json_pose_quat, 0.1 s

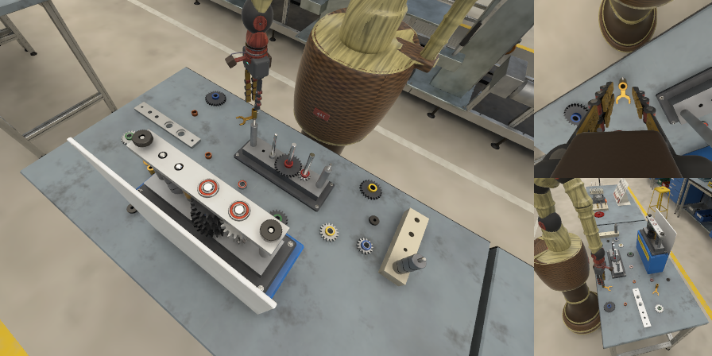R 289 -227 84, 0 0 -100, 47 88 0, 38. Base. Camera 839 164 675, -46 -24 -86, -58 81 8
{"arm": {"position": [0.289, -0.227, 0.084], "rotation": [0.000, -0.243, -0.970, -0.002], "gripper": 0.038}, "base": [0.000, 0.000, 0.000]}

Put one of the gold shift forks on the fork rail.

{"arm": {"position": [0.289, -0.228, 0.083], "rotation": [0.000, -0.243, -0.970, -0.001]}}
